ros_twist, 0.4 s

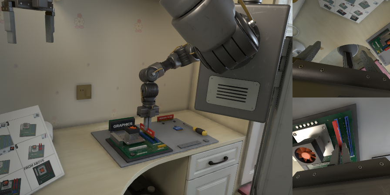R 466 -316 846, -1 0 -100, -54 -84 1, 6. L 556 310 1306, 0 0 -100, 0 -100 0, 110. Base. Camera 9 787 1351, 38 -88 -27, -91 -41 7

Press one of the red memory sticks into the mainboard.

right_twist: {linear: {x: -0.001, y: 0.005, z: -0.015}, angular: {x: 0.00, y: 0.00, z: -0.01}}
right_gripper: {position: 0.000}
left_twist: {linear: {x: 0.000, y: 0.000, z: 0.000}, angular: {x: 0.00, y: 0.00, z: 0.00}}
left_gripper: {position: 0.110}
cmd_vel: {linear: {x: 0.000, y: 0.000}, angular: {z: 0.000}}
